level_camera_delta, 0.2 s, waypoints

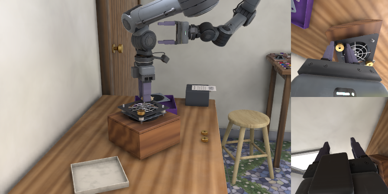R 65 163 1340, -100 0 -7, 0 100 0, 70. L -8 356 1034, 0 100 0, 31 0 -95, 35. Base. Camera 508, -1 33 94, 100 2 0

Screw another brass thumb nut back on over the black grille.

R500500500 L500500500500488500465
